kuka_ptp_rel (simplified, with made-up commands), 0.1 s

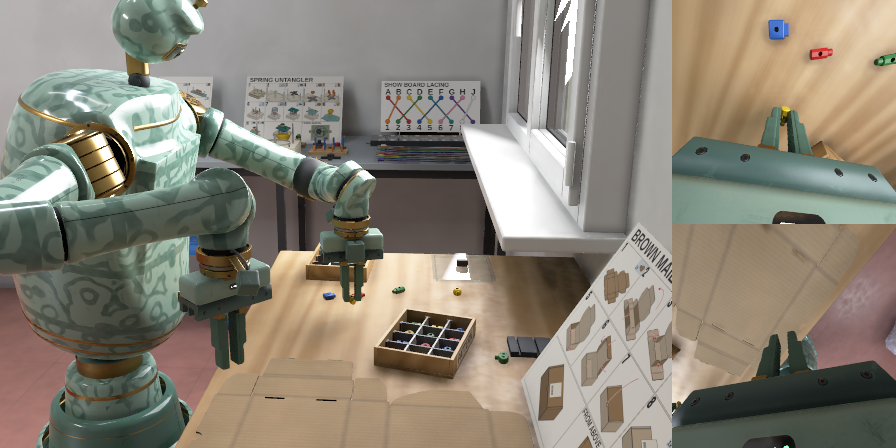R joints 123 95 -111 132 -127 112 46, 345 -403 128, 0 0 -100, -70 -71 0, 12. L joints 74 14 -71 96 109 -128 -135, 476 24 45, 0 -1 -100, 97 26 0, 11. Torso joints 241. Base. Camera 569 -1267 574, -9 95 -29, 100 9 -1

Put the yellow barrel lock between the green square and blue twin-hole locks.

R: PTP_REL {A1 0.02, A2 -0.05, A3 0.02, A4 0.03, A5 0.00, A6 0.05, A7 0.05}
L: PTP_REL {A1 0.19, A2 3.89, A3 0.08, A4 3.41, A5 1.59, A6 0.10, A7 6.95}
L: GRIP(9.5)
